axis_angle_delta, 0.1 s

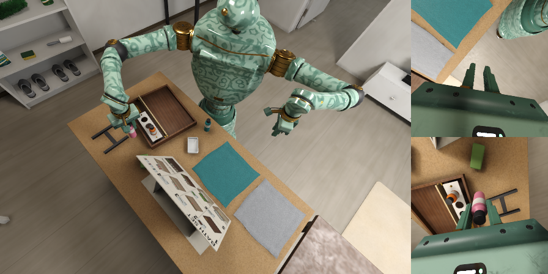R 555 -327 978, 1 -1 -100, 79 -61 1, 31. L 399 284 1051, -1 0 -100, -100 1 1, 20. Base. Camera 891 41 1745, -47 -4 -88, -28 96 10

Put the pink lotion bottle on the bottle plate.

right position: -4.0 0.8 1.8; rotation: 0.51 0.86 -0.09 0.7; gripper: 2.5
left position: -0.1 0.0 0.1; rotation: -0.05 -0.98 -0.19 0.1
base: 0.0 0.0 0.0
